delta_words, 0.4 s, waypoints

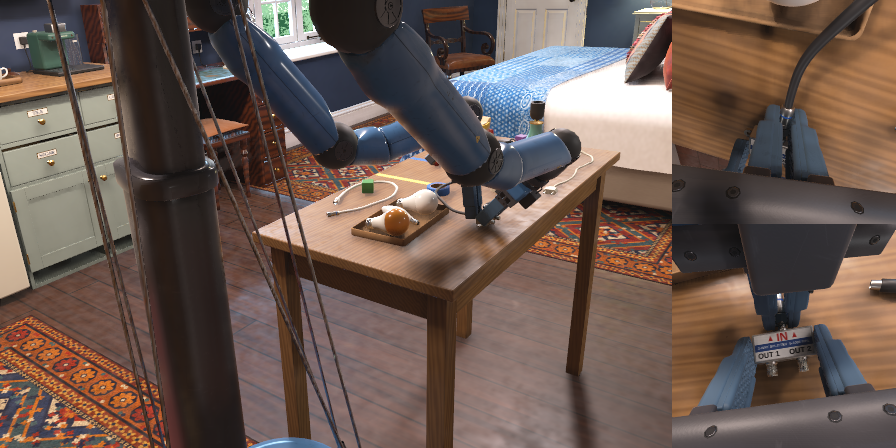R 317 527 1309, -51 76 39, 61 1 79, 54. L 286 533 1334, 6 96 -26, 60 17 78, 11. Base. Camera 559, -2 38 93, 100 5 0

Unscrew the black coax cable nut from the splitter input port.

R right 1 up 1 tipaway 0 close 10 L away 2 tipnear 14 tipleft 11 open 14 B500500500
